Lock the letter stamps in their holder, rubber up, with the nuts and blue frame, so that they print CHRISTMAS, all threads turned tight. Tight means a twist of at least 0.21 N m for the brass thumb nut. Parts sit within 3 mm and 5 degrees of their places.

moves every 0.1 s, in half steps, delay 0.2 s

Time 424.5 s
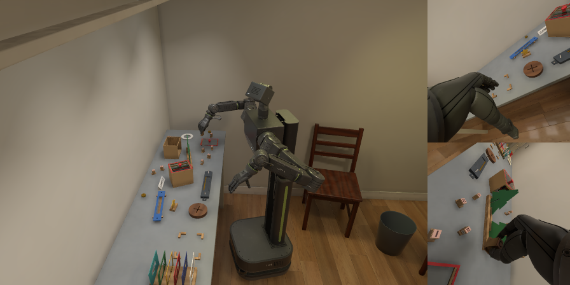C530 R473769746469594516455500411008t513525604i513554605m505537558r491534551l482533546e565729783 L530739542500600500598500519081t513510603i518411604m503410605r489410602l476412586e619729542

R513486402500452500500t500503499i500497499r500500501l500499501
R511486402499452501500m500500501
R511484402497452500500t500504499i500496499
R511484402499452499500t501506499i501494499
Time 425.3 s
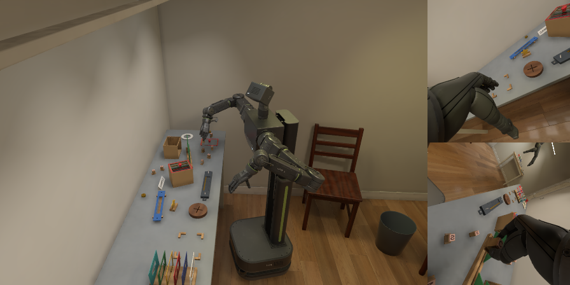C530 R477764711466594496512500401008t513525604i513554605m506537557r491534551l482534546e544720784 L530739542500600500598500519081t513510603i518411604m503410605r489410602l476412586e619729542

R511484402497452500500r500501499e402448461
R511484402497452500500t500505499e399448453
R511486402500452500500t500504499i500495499r500500501
R512486404500452500500t500503499i500496499m500500501l500500501
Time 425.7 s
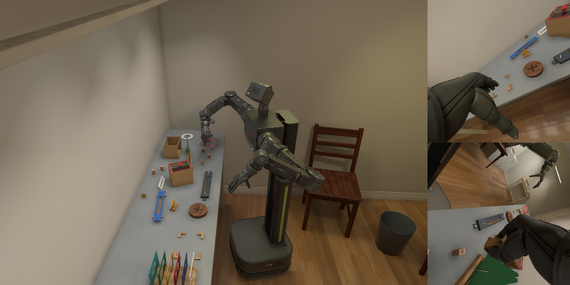C530 R479762696468594488536500407008t513525604i513554605m506537556r492535549l482534545e528713779 L530739542500600500598500519081t513510603i518411604m503410605r489410602l476412586e619729542

R513486402499452501500t500502499i500497499m500500502r500499502l500499502
R512484404499452501500t500502500m500500503r500499502
R513488402497452500500t500502500i500498500r500499502l500499502e412474416
R512492401497452500500t500505499i500496499
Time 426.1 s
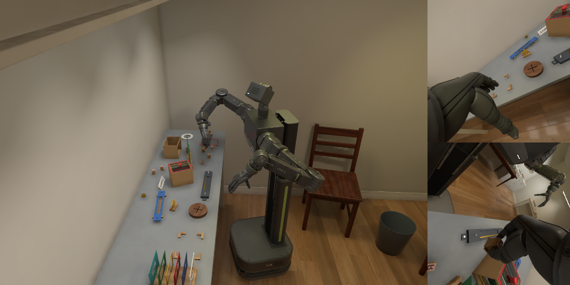C530 R481759677473594479563500422008t513524604i513554605m506537557r492535551l482534546e511705769 L530740542500600500598500519081t513510603i518411604m503410605r489410602l476412586e619729542

R512504404497452500500i501495499
R511518408499452501500r500501500l501501499
R509538418499452501500t500503499i500497499l501501500
R510556429499452501500e443532406 L503498503
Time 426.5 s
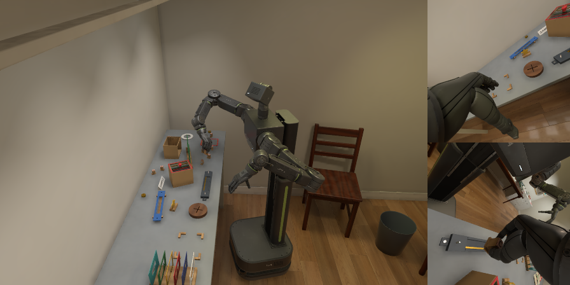C530 R483759660480594472582500443008t513525604i513554605m506537559r492534552l482533548e497701754 L530740542500600500598500519081t513510603i518411604m503410605r489410602l476412586e620729542

R507576449499454499500t500502500r500500501l500500501e453542413
R505586466500454500500t500503499m499500501
R502592483499456501500t501506499i501495499r500499500
R501590493499460501500m500500499r500500499l500500499
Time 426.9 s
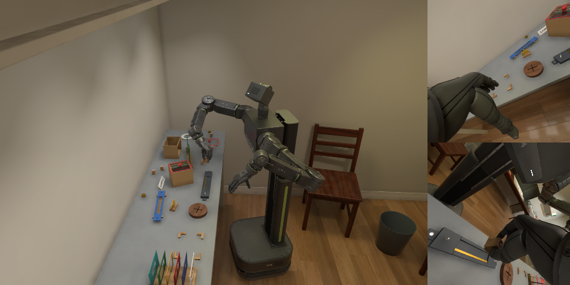C530 R484767650488594468593500464008t513524604i513554605m506537559r492535552l482534547e487706738 L530740542500600500598500519081t513510603i518411604m503410605r489410602l476412586e620729542

R501580499499470501500e486546459
R501564501499480501500t500505499r500500499
R503540503t500503499
Ri500496499
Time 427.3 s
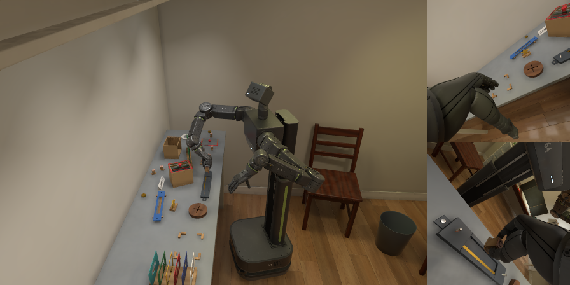C530 R484783647497594465599499488008t513525605i513554605m506537558r492535552l482534547e483716729 L530739542500600500598500519081t513510603i518411604m503410605r489410602l476412586e620729542

R503506503500498500500t500502499i500497499m500500501r500500501
Rl500500501
Rt500503500
Rt501507499i501494499
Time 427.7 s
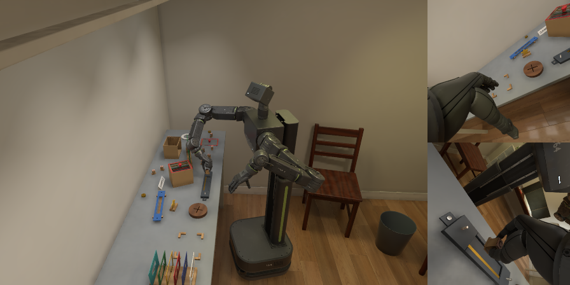C530 R485787647497594465600500492008t513524604i513554605m506537558r492534552l482534547e482718727 L530740542500600500598500519081t513510603i518411604m503410605r489410602l476412586e620729542

Rt501510498i501491498m500500498r500500498l500500498
Rt501509498i501492498m500500497
R502496504t500506498i501494498r500500498
Rt500504499i501495499r500501499
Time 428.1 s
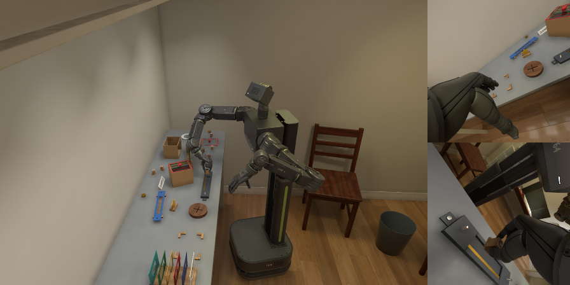C530 R484787647498594465600499492007t513525605i513554605m506537558r492534552l482534547e482718727 L530740542500600500598500519081t513510603i518411604m503410605r489410602l476412586e620729542

Rt500503499i500496499m500500501
Ri500497499r500500501l501500501
Rt500503500i500497500m500500502r500499502
Rt500502500i500498500m500500502l500500502
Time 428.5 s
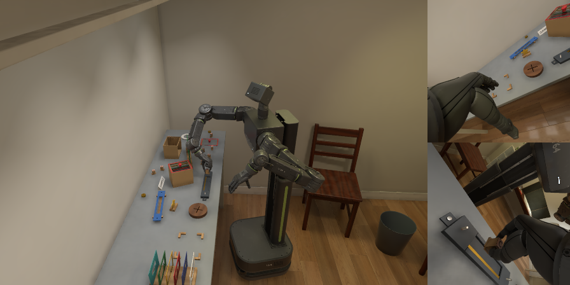C530 R484787647498594465600500492008t513525605i513554605m506537557r492535550l482534546e482718727 L530740542500600500598500519081t513510603i518411604m503410605r489410602l476412586e620729542

Rm500500502r500500502
R503506506503500500500m499500502
R502518510507500498500l500500501
R503532511507502498500i500498499m500500502r500500501
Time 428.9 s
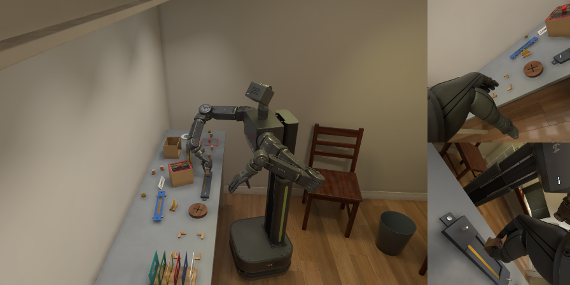C530 R484787647498594465600500492009t513524605i512554606m506536559r492534553l482533548e482718727 L530740542500600500598500519081t513510603i518411604m503410605r489410602l476412586e620729542

R502544510506502500500
R502544507
R502536504l501499501
R503524503r500500501
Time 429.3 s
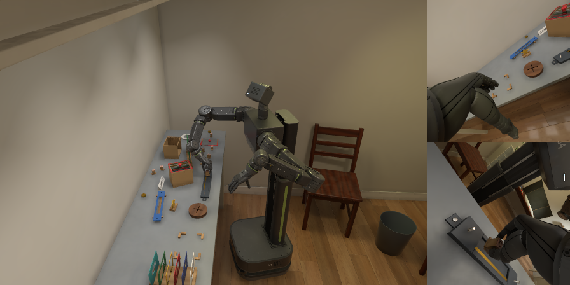C530 R485791648498595468600499491009t513524605i513554605m505536561r492534554l482533548e482720726 L530740542500600500598500519081t513510603i518411604m503410605r489410602l476412586e620729542

hold
R506506503
R503506503
R503506503
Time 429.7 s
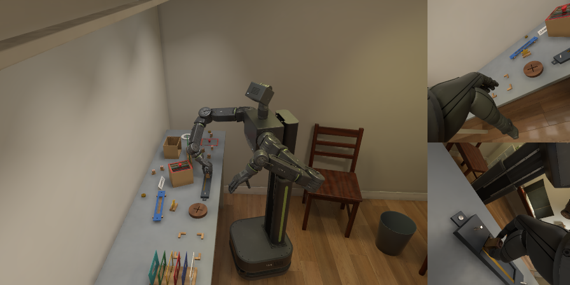C530 R485796649498595469600499491009t513524605i513554605m506536561r492534555l482533549e482723725 L530740542500600500598500519081t513510603i518411604m503410605r489410602l476412586e620729542

hold
hold
hold
Rt500501500i500499500
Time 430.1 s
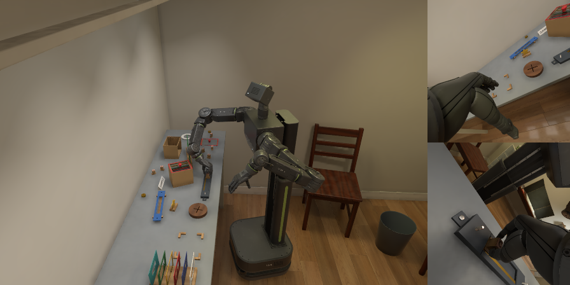C530 R485797649498595469600499491009t513524605i513554605m506536561r492534555l482533549e482724725 L530740542500600500598500519081t513510603i518411604m503410605r489410602l476412586e620729542

R503500503
Rt500499500i500501500e498496496
R500496503i500501500
R500478503t500498500i500502500
R500458503500504500500t500497500i500503500
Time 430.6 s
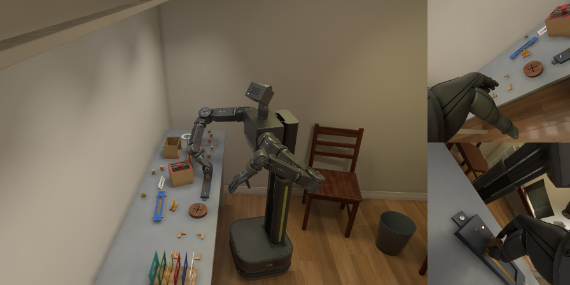C530 R485797649498595469600499491010t512523605i513555606m506536561r492534555l482533549e482724725 L530739542500600500598500519081t513510603i518411604m503410605r489410602l476412586e620729542

R500442503501516499500t500493500i500506500
R496434504504530498500t500489500i500511500m500500501e506458531
R487436507504542498500t500489500i500510500r500500501l500500501e506454534
R480440509504546498500e512454537
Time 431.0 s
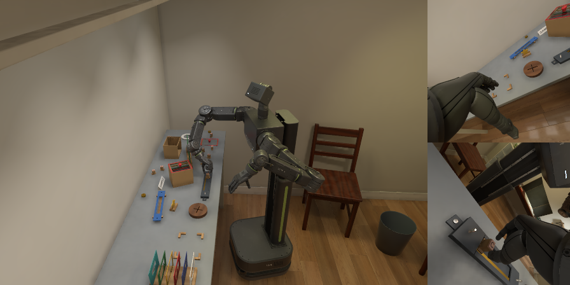C530 R485791649496595470599499486017t512519605i513560606m506536561r492534555l482533549e483721727 L530740542500600500598500519081t513510603i518411604m503410605r489410602l476412586e620729542

R476446510504548498500e514460538
R472450512504548498500e513462532
R469454512503548497500
R466456512503548497500
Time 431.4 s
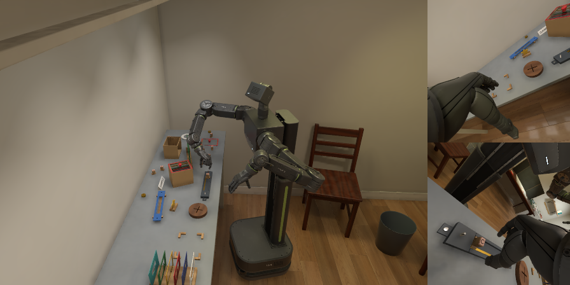C530 R481781650489596474592500461030t512510605i513568606m506536562r492534555l482532550e484713733 L530740542500600500598500519081t513510603i518411604m503410605r489410602l476412586e620728542

R464458515503550497500
R462458514504548496500
R461460515504548496500e513466518
R459462514503548497500e513462515
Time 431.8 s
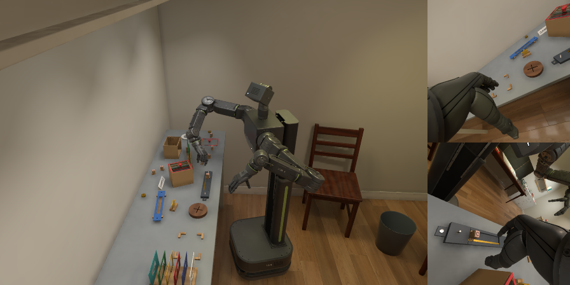C530 R475774652485597480577499437031t512509605i513568606m506536562r492534555l482532550e487708738 L530740542500600500598500519081t513510603i518411604m503410605r489410602l476412586e619729542

R458462515503550497500e513462512
R457462517503550497500e514464514
R458464518503548497500e514464511
R457464517501548496500e514462508
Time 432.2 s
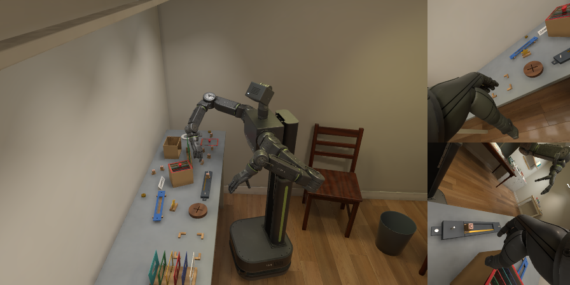C530 R469768654482597486560499420031t512509605i513568606m506536562r492534555l482532550e489702741 L530739542500600500598500519081t513510603i518411604m503410605r489410602l476412586e620729542

R457466517501548496500
R457466517501548496500
R455468515501548496500e510476504
R454472517501548496500e509480503
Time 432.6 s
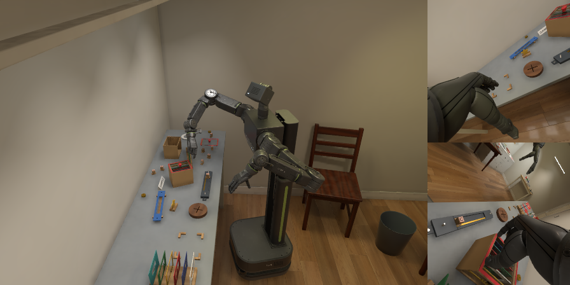C530 R460762657482598493531499405031t512509605i513568606m506536562r492534555l482532550e491695743 L530740542500600500598500519081t513510603i518411604m503410605r489410602l476412586e620729542

R449476518501550496500e506484500
R448480520500550494500e504486498
R448484520498550496500e503490497
R448490520498548496500e500498497
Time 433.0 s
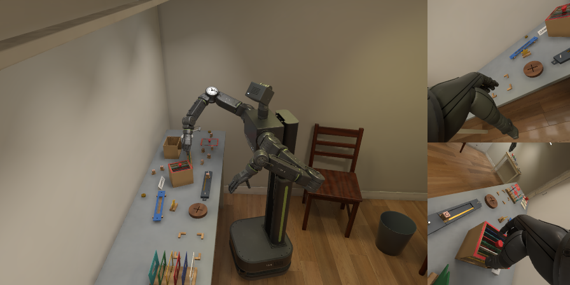C530 R452758660484599499504500400031t512509605i513568606m506536562r492534555l482532550e493692743 L530740542500600500598500519081t513510603i518411604m503410605r489410602l476412586e620729542

R447496521500548497500e496506496
R445502520498548496500e493508493
R447508518498548496500e491512492
R448514520498548496500e490510487
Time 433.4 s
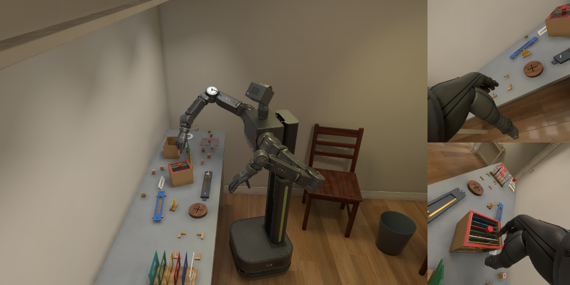C530 R444756662487599502479500402031t512509605i513568606m506536562r492534555l482532550e493691743 L530740542500600500598500519081t513510603i518411604m503410605r489410602l476412586e619729542

R448518520498548496500e490516490
R451522519497550497500e487514485
R452524518497550497500e486522486
R455528518497550497500e485520483
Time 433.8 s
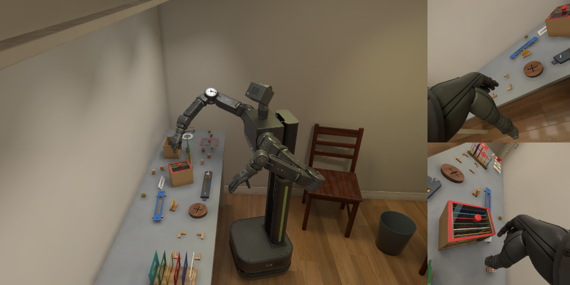C530 R434759666491600505450500413031t512509605i513568606m506536562r492534555l482532550e491693741 L530739542500600500598500519081t513510603i518411604m503410605r489410602l476412586e620729542

R455530518497548497500
R457532517497548497500e485518478
R457532517496550499500e484528479
R457534517496550499500
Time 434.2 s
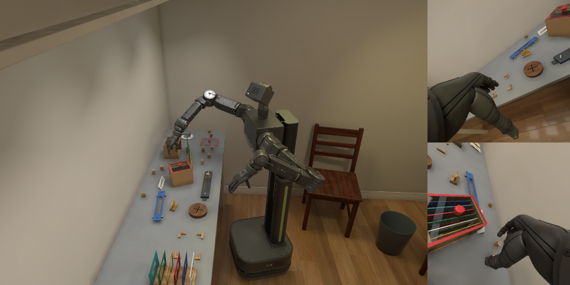C530 R426764668495600505428500431031t512509605i513568606m506536562r492534555l482532550e489696739 L530739542500600500598500519081t513510603i518411604m503410605r489410602l476412586e620729542

R457534517496550499500
R457534519496548499500
R458536518496548499500
R458536518494548500500
